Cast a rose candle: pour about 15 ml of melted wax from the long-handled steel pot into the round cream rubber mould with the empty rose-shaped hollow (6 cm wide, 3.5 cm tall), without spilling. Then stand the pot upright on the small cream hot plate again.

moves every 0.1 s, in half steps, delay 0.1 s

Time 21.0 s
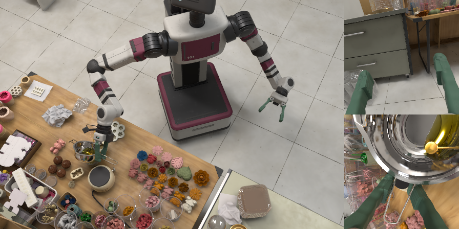C562 R406854382480565427532575558022e400817481 L611892452450507413413491549100e602860537

hold
hold
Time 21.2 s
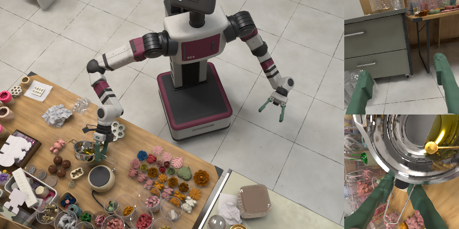C562 R406855382480565427532575558022e400817481 L611892452450507413413491549100e602860537

hold
hold
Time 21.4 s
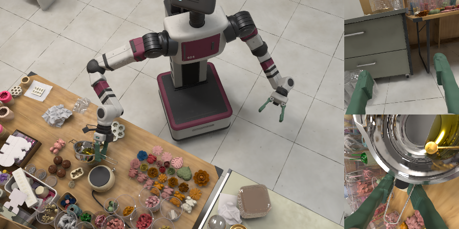C562 R406855382480565427532575558022e400817481 L611892452450507413413491549100e602860537

hold
hold
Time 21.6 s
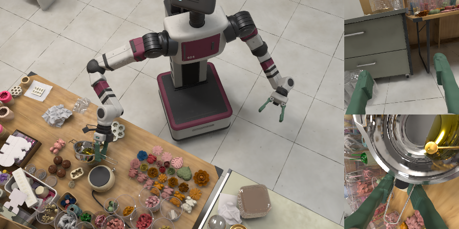C562 R406855382480565427532575558022e400817481 L611892452450507413413491549100e602860537

hold
hold
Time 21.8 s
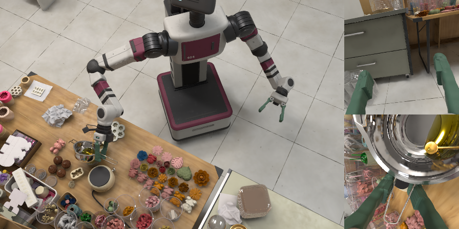C562 R406855382480565427532575558022e400817481 L611892452450507413413491549100e602860537

hold
hold
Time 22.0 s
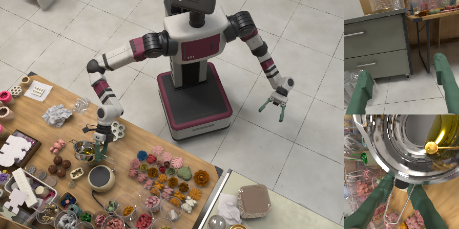C562 R406855382480565427532575558022e400817481 L611892452450507413413491549100e602860537

hold
hold
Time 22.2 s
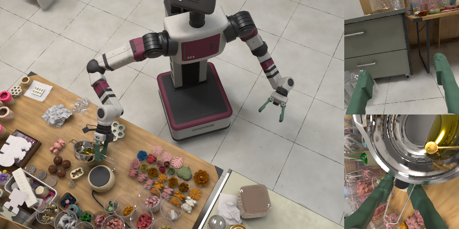C562 R406855382480565427532575558022e400817481 L611892452450507413413491549100e602860537

hold
hold
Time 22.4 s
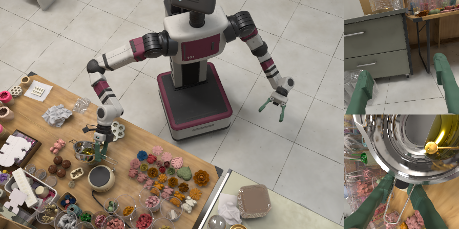C562 R406855382480565427532575558022e400817481 L611892452450507413413491549100e602860537

hold
hold
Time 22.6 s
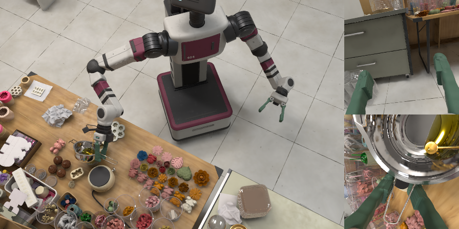C562 R406855382480565427532575558022e400817481 L611892452450507413413491549100e602860537

hold
hold
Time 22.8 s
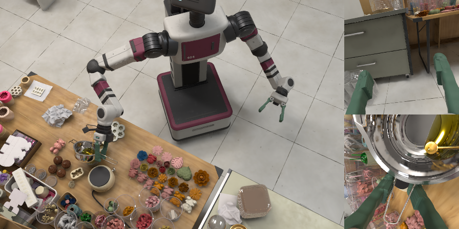C562 R406855382480565427532575558022e400817481 L611892452450507413413491549100e602860537

hold
hold
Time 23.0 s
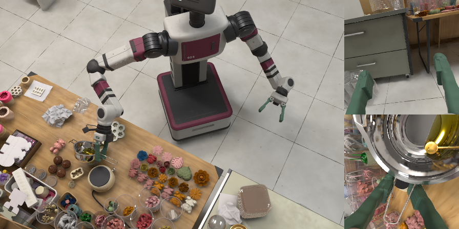C562 R406855382480565427532575558022e400817481 L611892452450507413413491549100e602860537

hold
hold
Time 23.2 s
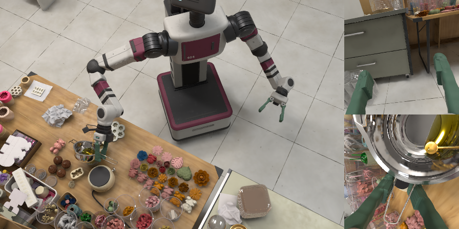C562 R406855382480565427532575558022e400817481 L611892452450507413413491549100e602860537

hold
hold
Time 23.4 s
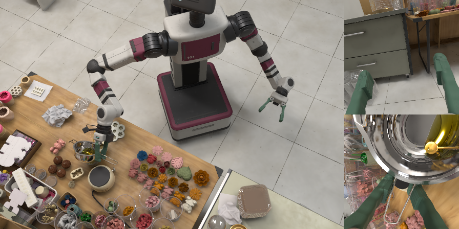C562 R406855382480565427532575558022e400817481 L611892452450507413413491549100e602860537

hold
hold
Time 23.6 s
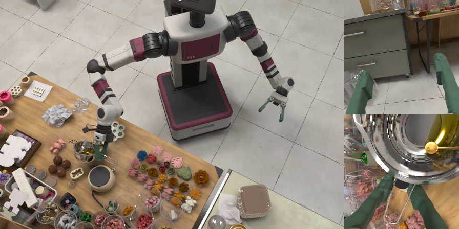C562 R406855382480565427532575558022e400817481 L611892452450507413413491549100e602860537

hold
hold
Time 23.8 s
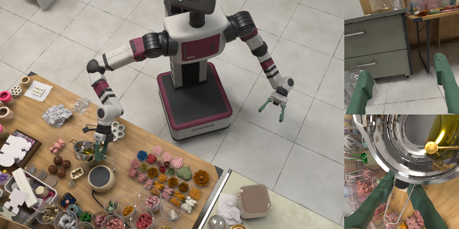C562 R406855382480565427532575558022e400817481 L611892452450507413413491549100e602860537

hold
hold
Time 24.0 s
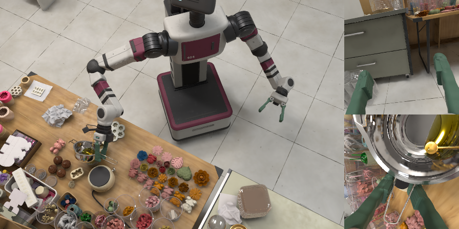C562 R406855382480565427532575558022e400817481 L611892452450507413413491549100e602860537

hold
hold
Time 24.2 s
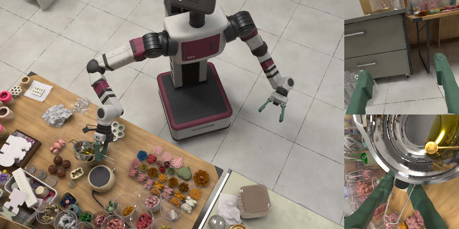C562 R406855382480565427532575558022e400817481 L611892452450507413413491549100e602860537

hold
hold
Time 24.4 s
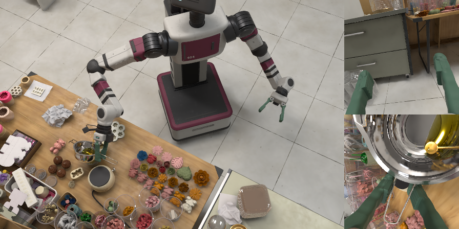C562 R406855382480565427532575558022e400817481 L611892452450507413413491549100e602860537

hold
hold
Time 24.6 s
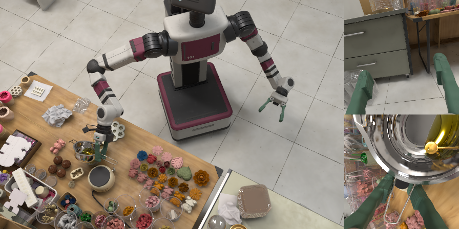C562 R406855382480565427532575558022e400817481 L611892452450507413413491549100e602860537

hold
hold
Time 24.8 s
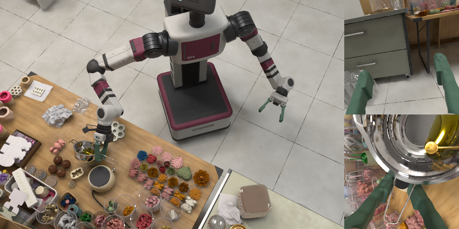C562 R406855382480565427532575558022e400817481 L611892452450507413413491549100e602860537

hold
hold
